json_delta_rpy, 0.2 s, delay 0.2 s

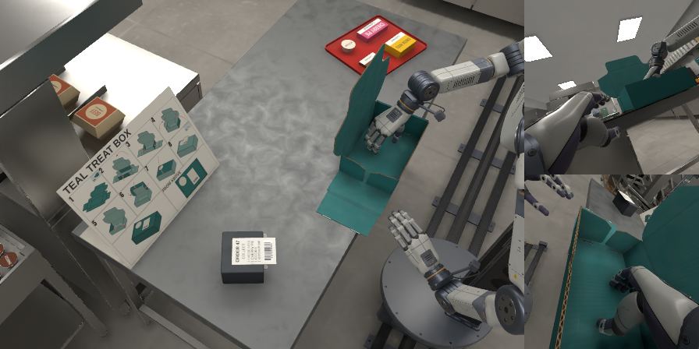R 391 -46 857, 1 1 -100, 46 89 1, 66, tips 15 6 124, 21 87 125, 4 88 125, -12 88 122, -27 91 109. L 224 196 828, 75 -50 -43, -47 5 -88, 65, tips 17 -37 125, 22 -116 120, 4 -118 123, -13 -117 118, -28 -103 103. Base. Camera 229 964 2010, 31 -50 -81, -85 -53 0

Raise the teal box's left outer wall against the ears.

{"right": {"grip": 0.68}, "left": {"position": {"x": 13.0, "y": -0.1, "z": -21.4}}}
